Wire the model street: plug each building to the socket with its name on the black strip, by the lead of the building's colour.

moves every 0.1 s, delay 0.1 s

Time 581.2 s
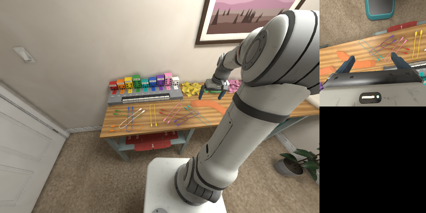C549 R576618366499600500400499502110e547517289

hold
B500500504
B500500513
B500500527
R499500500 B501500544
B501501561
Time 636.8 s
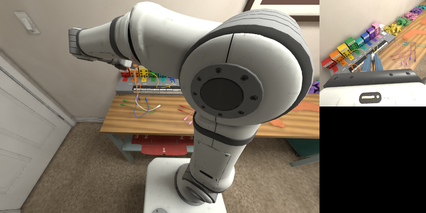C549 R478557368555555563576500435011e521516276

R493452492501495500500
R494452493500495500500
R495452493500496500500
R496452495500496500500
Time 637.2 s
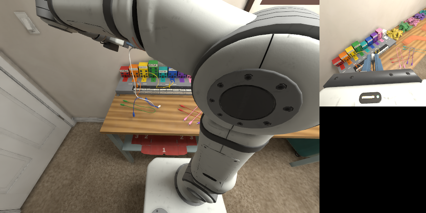C549 R476537365550555567580500440011e523515274

R497452496501496499500
R498452497501496499500
R499455499500497500500
R500458500
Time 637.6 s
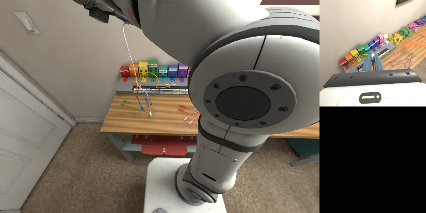C549 R474517364546555570583500445011e521515275

R501467500
R500477500
R500488500
hold
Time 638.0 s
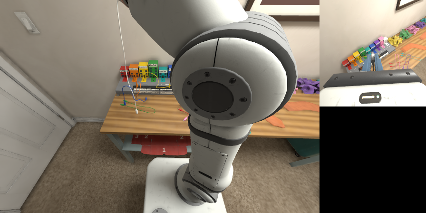C549 R474507364546555570584500445011e517517277

hold
hold
R500500500500499500500
hold
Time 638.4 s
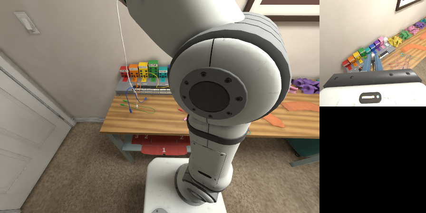C549 R474507364546555570584500446011e517517277

hold
hold
hold
hold
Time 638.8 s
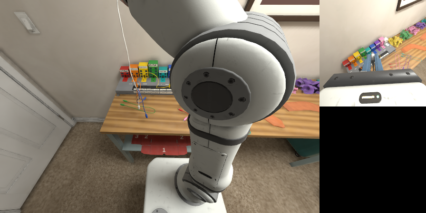C549 R474507364545555570584500446011e517516277

hold
hold
hold
hold
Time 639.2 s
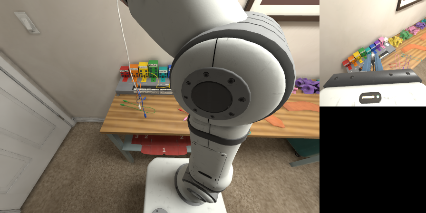C549 R474507364545555570584500446011e517516277

hold
hold
hold
hold
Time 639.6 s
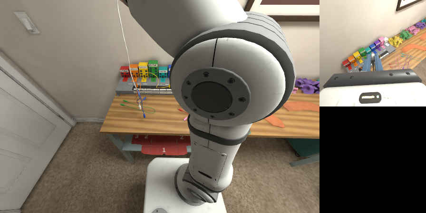C549 R474507364545555570584500446011e517516277

hold
hold
hold
hold
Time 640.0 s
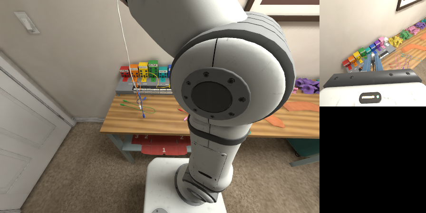C549 R474507364545555570584500446011e517516277

hold
hold
hold
hold
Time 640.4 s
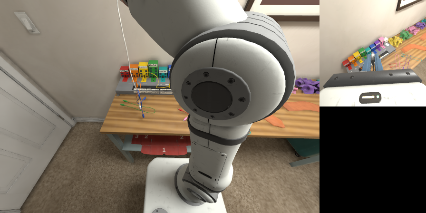C549 R474507364545555570584500446011e517516277

hold
hold
hold
hold
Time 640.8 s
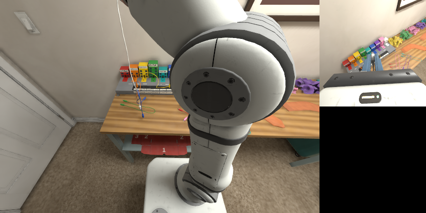C549 R474507364545555570584500446011e517516277

hold
hold
hold
hold
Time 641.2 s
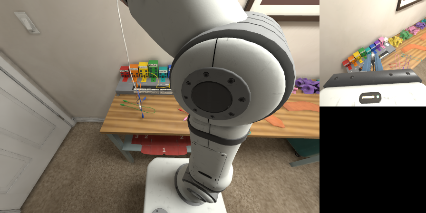C549 R474507364545555570584500446011e517516277

hold
hold
hold
hold
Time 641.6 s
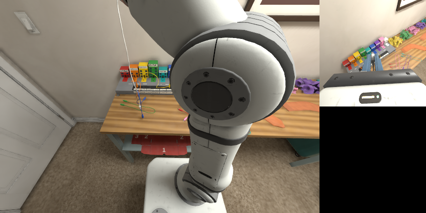C549 R474507364545555570584500446011e517516277

hold
hold
hold
hold
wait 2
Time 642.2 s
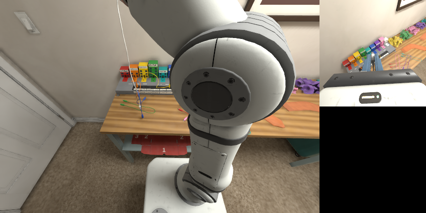C549 R474507364545555570584500446011e517516277

R501498500
R502492500
R503485500501498500500
R504479501501496500500
R506475501501493500500
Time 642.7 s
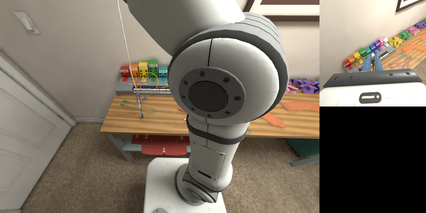C549 R475503364544554571585500447011e517517277

R506475501502491499500
R505475500502489499500
R505474500502489499500
R506474501502489499500
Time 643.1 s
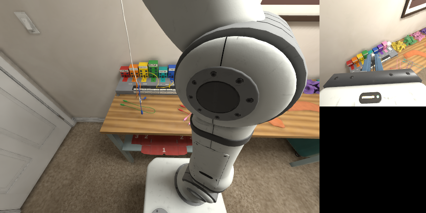C549 R477492364534553578591500459011e519516276

R506475502502489500500
R506475501502489500500
R506475501502489499500
R506475501502489499500
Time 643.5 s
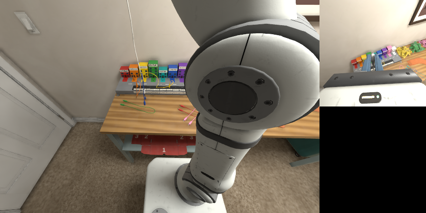C549 R480482365522550584597501474011e522515275

R507475501502489500500
R507476502502490500500
R508476502502491499500
R507477502502493499500
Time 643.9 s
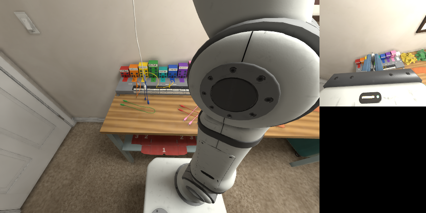C549 R482471366509548587599500489011e521516277

R506481501501496500500
R504487501
R502494501
hold
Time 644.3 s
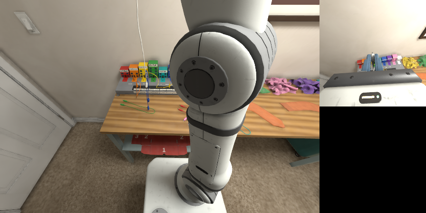C549 R485464366505547588600500495011e516518284

hold
hold
hold
hold
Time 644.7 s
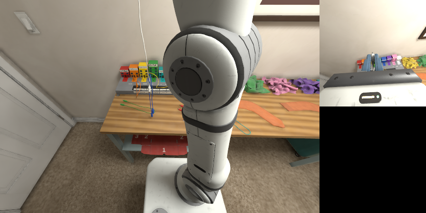C549 R485464366505547588600500494011e515518284

hold
hold
hold
hold
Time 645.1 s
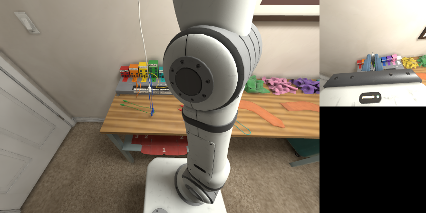C549 R485464366505547588600500494011e515518284

hold
hold
hold
hold
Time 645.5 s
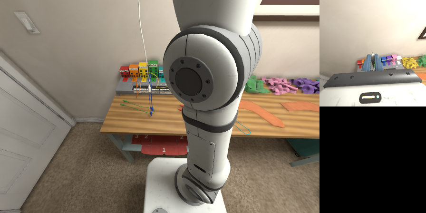C549 R485464366505547588600500494011e515518284

hold
hold
hold
hold
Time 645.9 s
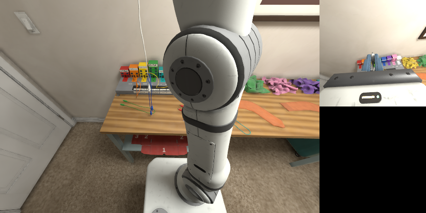C549 R485464366505547588600500494011e515518284

hold
hold
hold
hold
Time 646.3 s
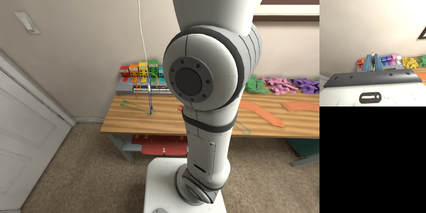C549 R485464366505547588600500494011e515518284

hold
hold
hold
hold
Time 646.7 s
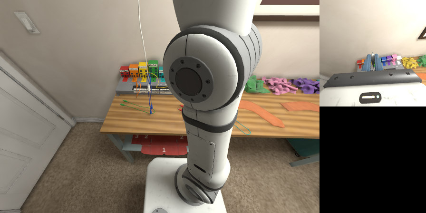C549 R485464366505547588600500494011e515518284

hold
hold
hold
hold
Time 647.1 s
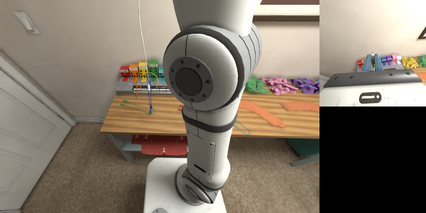C549 R485464366505547588600500494011e515518284

hold
hold
hold
hold
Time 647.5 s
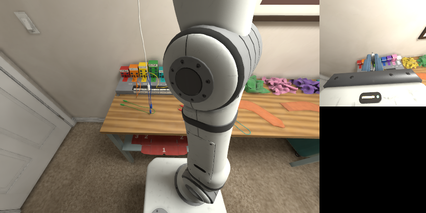C549 R485464366505547588600500494011e515518284

hold
hold
hold
hold
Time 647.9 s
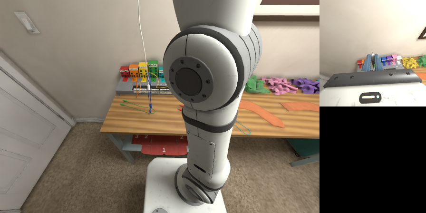C549 R485464366505547588600500494011e515518284

hold
hold
hold
hold
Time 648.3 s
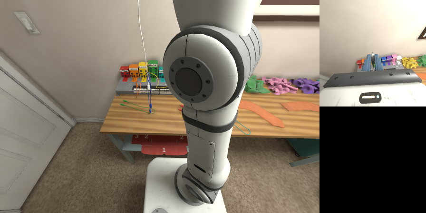C549 R485464366505547588600500494011e515518284

hold
hold
hold
R501499501
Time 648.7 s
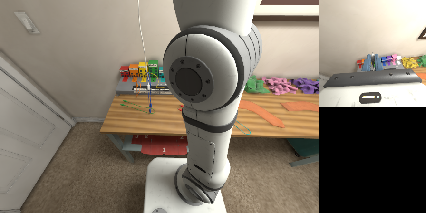C549 R485464366505547588600500494011e515518284

R505495504502500500500
R510492509505500499500
R514489510507499499500
R514488510507499500500
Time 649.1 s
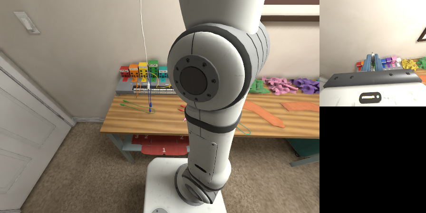C549 R488462369505542591600499495011e519517282

R513489511506500500500
R513490511506500500500
R513494508504500500500
R513498505502500500500
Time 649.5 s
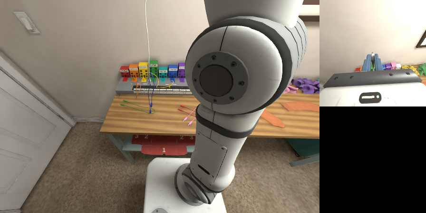C549 R494458373505535594600500495011e524516280

R512501506
R513501506
R513501505
R513501505
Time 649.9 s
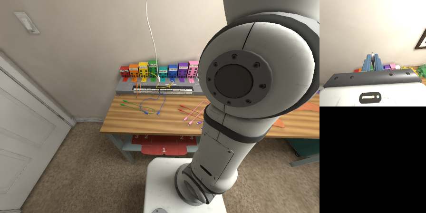C549 R499458376505534594600500495011e527515278

R512501506
R513501506
R513502506
R512504503498500500500
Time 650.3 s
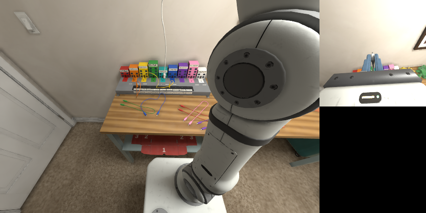C549 R505459379505534594600500495011e529515277

R507520494489500500500
R502529487484500500500
R500495500503500500500
R501459515521500499500
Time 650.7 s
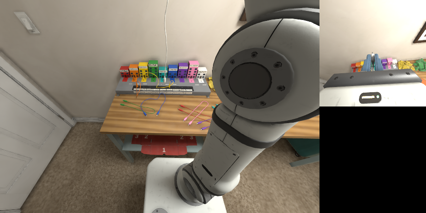C549 R506464377505542591600500495011e530514276

R500488505506500500500
R498533488483500501500
R500509495496500500500
R501464513518500499500
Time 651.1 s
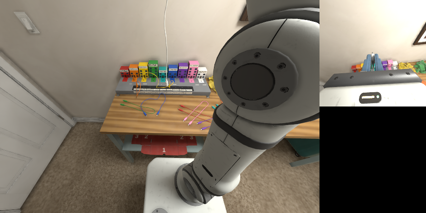C549 R506463377505541591600500495011e531514276

R500477511511500499500
R499516497492500500500
R500524491488500501500
hold
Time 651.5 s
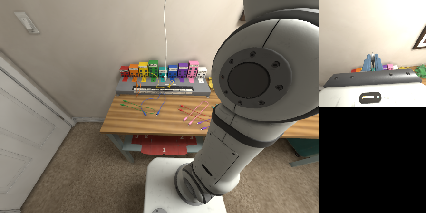C549 R506463377505540591600500495011e530515276

R500503500
hold
hold
hold
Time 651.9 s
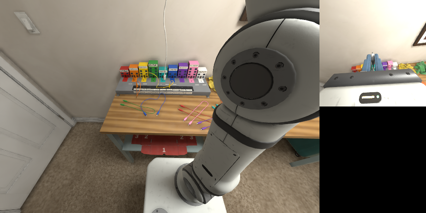C549 R506463377505541591600500495011e530515276

hold
hold
hold
hold
